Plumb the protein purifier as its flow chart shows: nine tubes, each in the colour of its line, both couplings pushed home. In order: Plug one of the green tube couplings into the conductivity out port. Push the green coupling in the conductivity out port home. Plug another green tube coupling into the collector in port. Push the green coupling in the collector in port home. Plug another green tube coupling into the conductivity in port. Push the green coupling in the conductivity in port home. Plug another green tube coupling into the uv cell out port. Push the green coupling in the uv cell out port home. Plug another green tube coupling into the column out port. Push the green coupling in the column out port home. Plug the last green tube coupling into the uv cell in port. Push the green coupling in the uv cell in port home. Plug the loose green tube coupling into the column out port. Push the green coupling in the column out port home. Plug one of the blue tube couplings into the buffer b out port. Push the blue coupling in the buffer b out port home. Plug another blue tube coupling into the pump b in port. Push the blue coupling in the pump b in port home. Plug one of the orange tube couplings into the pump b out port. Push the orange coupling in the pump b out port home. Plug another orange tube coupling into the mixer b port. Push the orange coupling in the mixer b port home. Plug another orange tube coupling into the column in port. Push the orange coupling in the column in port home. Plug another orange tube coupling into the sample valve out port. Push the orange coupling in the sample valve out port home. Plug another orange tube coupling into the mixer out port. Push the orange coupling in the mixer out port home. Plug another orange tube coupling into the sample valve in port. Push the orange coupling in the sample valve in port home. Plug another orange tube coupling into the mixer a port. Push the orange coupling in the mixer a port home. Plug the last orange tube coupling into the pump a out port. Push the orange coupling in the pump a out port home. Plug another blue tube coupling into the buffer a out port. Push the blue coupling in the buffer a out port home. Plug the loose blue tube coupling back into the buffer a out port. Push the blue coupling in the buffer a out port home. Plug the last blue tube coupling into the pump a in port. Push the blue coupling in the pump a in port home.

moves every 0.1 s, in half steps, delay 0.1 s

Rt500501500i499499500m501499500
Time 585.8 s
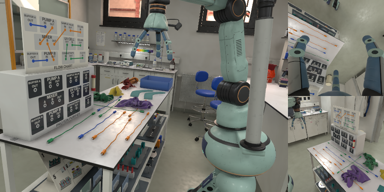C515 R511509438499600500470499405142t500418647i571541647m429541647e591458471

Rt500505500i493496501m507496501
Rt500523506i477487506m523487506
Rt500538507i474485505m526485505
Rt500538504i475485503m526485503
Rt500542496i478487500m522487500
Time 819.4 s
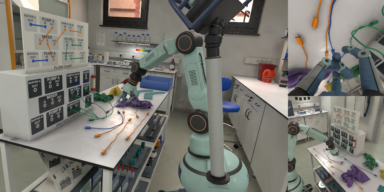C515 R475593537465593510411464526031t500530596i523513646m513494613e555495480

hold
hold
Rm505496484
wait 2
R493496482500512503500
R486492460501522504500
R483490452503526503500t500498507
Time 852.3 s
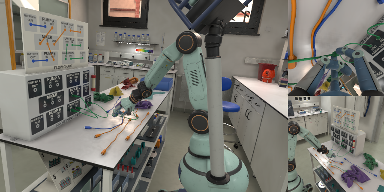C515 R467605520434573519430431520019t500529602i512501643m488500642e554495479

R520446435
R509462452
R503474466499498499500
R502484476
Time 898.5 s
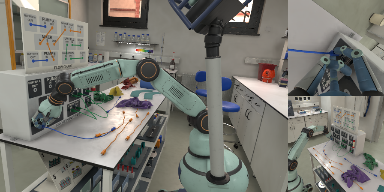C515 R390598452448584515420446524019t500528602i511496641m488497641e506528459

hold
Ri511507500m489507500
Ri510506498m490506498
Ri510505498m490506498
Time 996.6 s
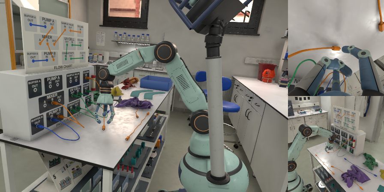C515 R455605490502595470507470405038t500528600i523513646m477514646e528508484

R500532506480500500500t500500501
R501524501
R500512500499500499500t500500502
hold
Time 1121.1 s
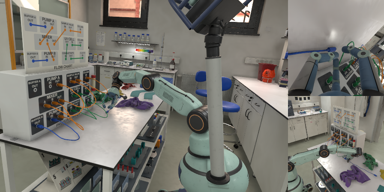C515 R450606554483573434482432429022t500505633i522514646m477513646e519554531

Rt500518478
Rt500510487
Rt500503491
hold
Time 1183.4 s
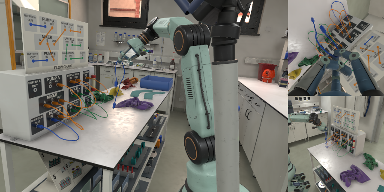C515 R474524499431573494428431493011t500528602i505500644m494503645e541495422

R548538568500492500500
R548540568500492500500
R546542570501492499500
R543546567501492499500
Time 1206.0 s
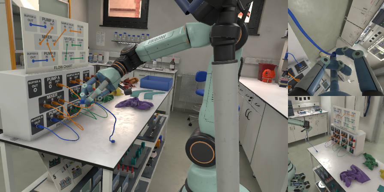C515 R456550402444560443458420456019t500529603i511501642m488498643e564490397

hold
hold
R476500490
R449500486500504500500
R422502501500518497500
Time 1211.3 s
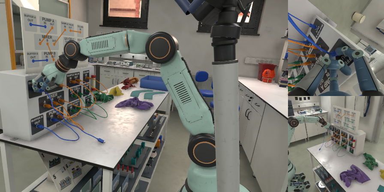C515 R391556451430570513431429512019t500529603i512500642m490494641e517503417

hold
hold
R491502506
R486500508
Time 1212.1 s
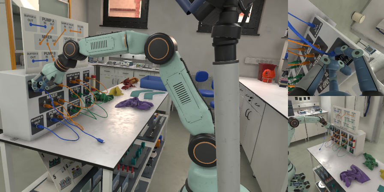C515 R390555452430570513431428512021t500529603i513497640m490492639e516504417

R500506500
R507506499
hold
R501502501
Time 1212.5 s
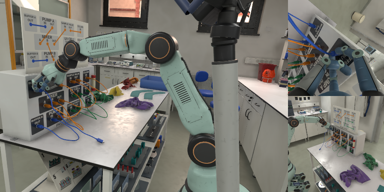C515 R391555451429570513431428512019t500529603i512499641m489494641e517503417

hold
hold
Ri510506499m487507502
Ri510506498m489506499
Ri510505498
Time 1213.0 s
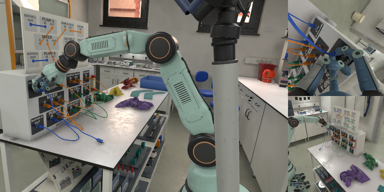C515 R391556451429570513431428512023t500529603i515502640m486497641e517503417

Ri508506502m491508503
Ri500504505m499508505
Rt500500499i494502504m503507505
Ri494501504m506504503
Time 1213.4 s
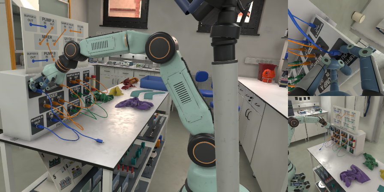C515 R391556452430570513431428512035t500529603i522508643m477506644e517503417

hold
Rt500500501i498501502m503501501
hold
hold
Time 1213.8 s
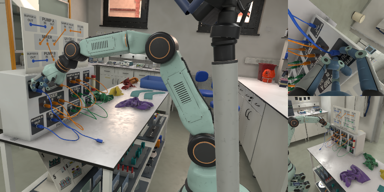C515 R391556452430570513431428512030t500529602i517509646m482509646e517503417

Rm501500500
R501496499t500487521
R509474497t500452542i504502500m496503500
R513452496t500456536
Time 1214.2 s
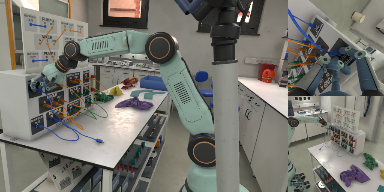C515 R391555451430570513431428512027t500526608i517510647m483509647e517503417

R513454496499502504500t500464520
R510470496496506510500t500484506i502501500
R510480493490516521500
R510484490483524531500
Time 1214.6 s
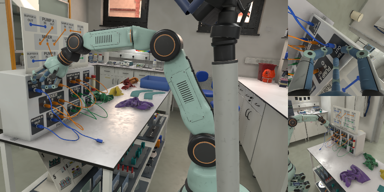C515 R394547451427567514434426514030t500479646i520512647m479512647e521501415

R509492486477528537500
R504504484474528539500
R501516490473528541500
R500520497473528541500
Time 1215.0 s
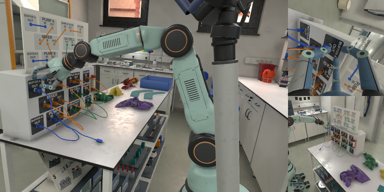C515 R395545448414547520464416541032t500476647i521512647m479512647e530496412

R497526500473528544500
R496528504474526542500
R496534507479522532500
R496538510486516520500
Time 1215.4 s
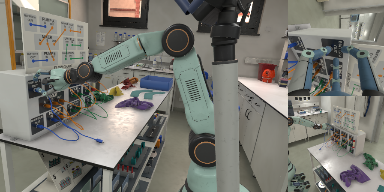C515 R394549448408527530496420560032t500476647i521512647m479512647e528497412

R497532508493508507500
R497524506
R499514504
hold
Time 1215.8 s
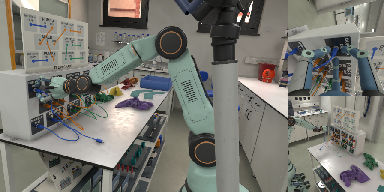C515 R393556450409522535507424565032t500476647i521512647m479512647e524499412

hold
hold
R499500501507500496500t500505500i496498500m505497500
R497500500514500494500
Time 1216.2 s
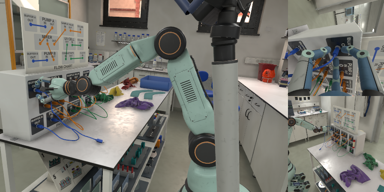C515 R393557451409522535507424565032t500476647i521512647m479512647e523499413

R497500500t500505500i496498500m505497500
Rt500505500i496498500m505497500
Rt500505500i496498500m505497500
Rt500505500i496498500m505497500
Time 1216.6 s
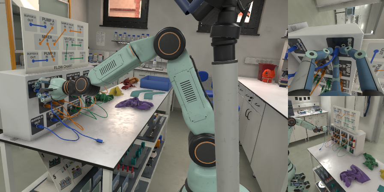C515 R393557451409522536505420560019t500483647i516509647m485509647e523500413

Rt500501500i495497500m505497500
R499500501t500499500m501499499
Ri495497500
R497500500i495497500
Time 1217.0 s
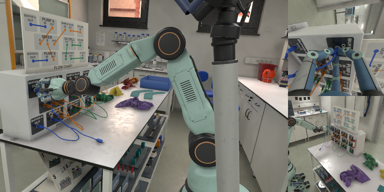C515 R393557451409522536505420560012t500484647i511506647m488507647e523500413

R497500500t500515492i483491489m519489489
Rt500528483i470483474m534481473
R494502503t500528482i470483472m534481471
R490502504i471483474m533482472
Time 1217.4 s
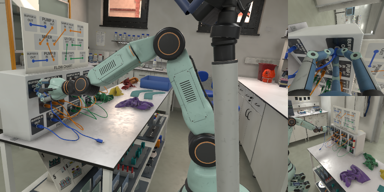C515 R392556451409521536505420560007t500486646i508505646m490505646e522500413

R486502506t500528482i470483472m534481470
R482504507t500531479i467481467m537479465
R479504507t500534476i464479462m540477459
R477504508t500535473i463478459m541476456
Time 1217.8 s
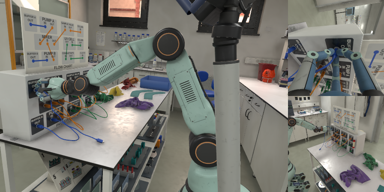C515 R391556451409521536505420560007t500486645i508505645m490505646e521500413

R477506508i462478458m541477456
Rt500534474
hold
hold
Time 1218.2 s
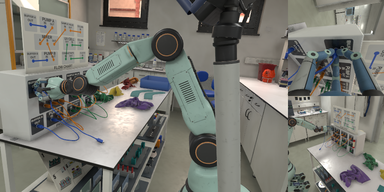C515 R390556451409521536505420560006t500487645i508505645m490506645e520501413

R493506504
R499504501
R501504501
R503504500
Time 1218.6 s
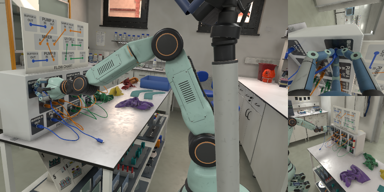C515 R390556451409521536505420560006t500487645i508505645m490506646e521500413

R504504499
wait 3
Rt500519489i477487482m524485482
Rt500499500i499500500m501500500
Rt500498500i501501500m498501500
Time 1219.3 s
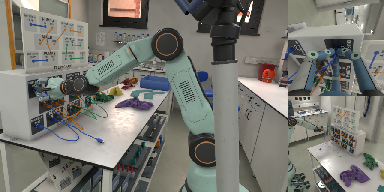C515 R391556451409521536505420560008t500486645i509505646m490506646e521500413

R503502500t500496500i503502500m497502500
Rt500491500i509505499m491505499
Rt500490501i511506500m490505500
Rt500495501i509505501m493503501
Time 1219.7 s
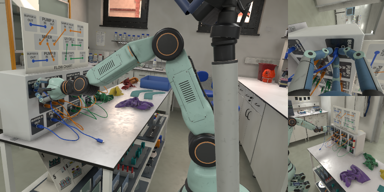C515 R391557451409522536505420560022t500479646i515509645m484510646e521500413

Ri504502501m497501501
R509486497
R526462492501500504500
R555448482490498504500
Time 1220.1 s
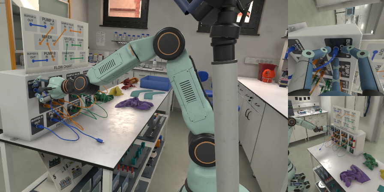C515 R392554451409521536505420560032t500476647i521512646m479512647e522500413

R591452469472496497500
R611464464459498490500
R613482461453500484500
R608496461451502481500
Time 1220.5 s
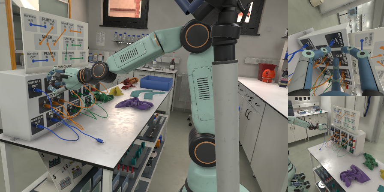C515 R415546443410533528501438579032t500476647i521512647m479512647e549491407

R603508465451508476500
R601516471449514471500
R593522478454522467500
R588528484458526466500
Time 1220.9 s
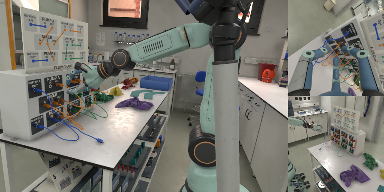C515 R434548436418554520500466594032t500476647i521512646m479512647e564490403

R579534486462528464500
R574538489468532462500
R567540493472534460500
R559544498476536459500
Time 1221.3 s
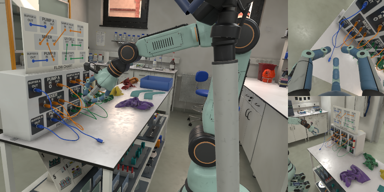C515 R454558433443580518518491598032t500476647i521512646m479512647e571490401

R551548500480538457500
R544550504485538456500
R538554507489538455500
R531558509495538455500
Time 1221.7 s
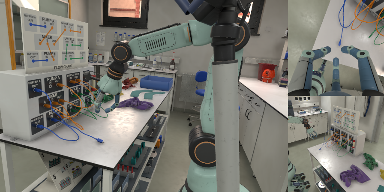C515 R464567434471594518540495592032t500476647i521512646m479512647e566490403

R524558513499538456500
R517558517502536456500
R510560518506536455500
R503564520512534455500
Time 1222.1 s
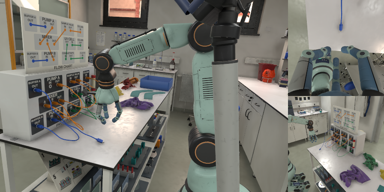C515 R469580437508598520559479578032t500476647i521512646m479512647e548491407

R494566523516534456500
R486566525520534458500
R472566528521532462500
R460564528524528468500
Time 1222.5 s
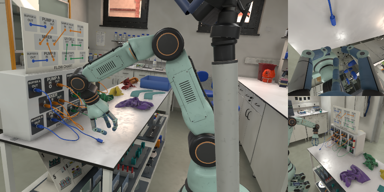C515 R467595443547585525566447554032t500476647i521512646m479512647e514504413

R450556527526524478500
R450542521523518486500
R457530517516514493500
R469518511510506499500
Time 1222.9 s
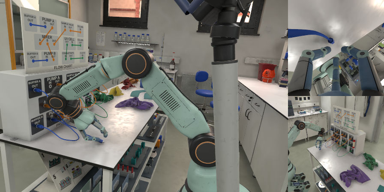C515 R459604447561574529565432536032t500476647i521512646m479512647e498517416

R483508506
R494502500501500501500
R500500500
hold
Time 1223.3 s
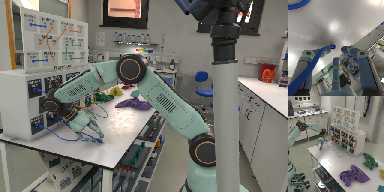C515 R455606449562573530565431532032t500476647i521512646m479512647e493522417

Rt500513500i505503500m494503500
Rt500527491
Rt500533479
Rt500533469m498501500
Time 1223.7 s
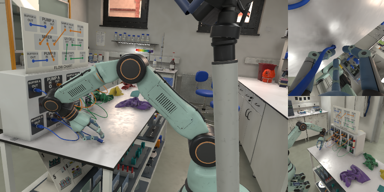C515 R455606449562573530565432532025t500496642i525514647m475514647e493522417

Rt500526471
Rt500516479
Rt500506486
hold
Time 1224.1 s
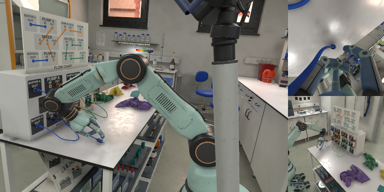C515 R455606449562573530565432532043t500528606i526515647m474515647e493522417

Rt500500495
Rt500500497
Rt500500498
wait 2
R497508503
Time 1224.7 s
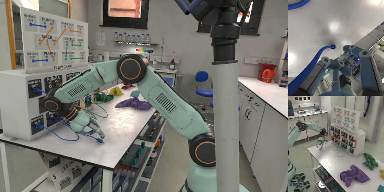C515 R455606449562573530565432532043t500528600i526515647m474515647e493522417

R493516504500502500500t500500501
R490522507500512500500
R491524508501522501500t500500502
R496520507501518501500
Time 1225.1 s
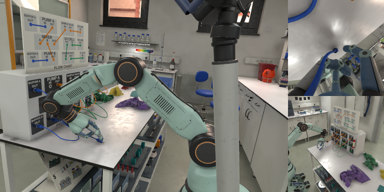C515 R454610450564573525568432526043t500528602i526515647m474515647e490527419

R499514501500512500500
R499508499
hold
hold
